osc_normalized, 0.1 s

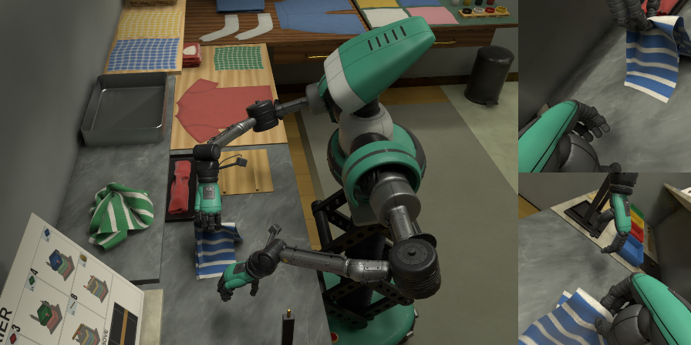R 499 110 146, 0 2 -100, 1 100 2, 1, tips 16 41 122, 21 57 124, 4 57 124, -12 54 122, -27 56 109. L 433 323 109, -8 2 -100, -95 31 8, 45, tips 15 -17 124, 21 -76 125, 4 -76 125, -13 -77 122, -28 -80 110. Base. Camera 440 1083 1210, -6 -75 -66, -100 8 0

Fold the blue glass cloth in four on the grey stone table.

[-0.006, -0.039, 0.050, 0.000, 0.000, 0.000, 1.00, 0.000, 0.000, 0.000, 0.000, 0.000, 0.000, 0.000, 0.000, 0.000, 0.000, 0.000, 0.000, 0.000, 0.000, 0.000, 0.000, 0.000, 0.000, 0.000, 0.000, 0.000, 0.06, 0.000, 0.000, 0.000, 0.000, 0.000, 0.000, 0.000, 0.000, 0.000, 0.000, 0.000, 0.000, 0.000, 0.000, 0.000, 0.000, 0.000, 0.000]
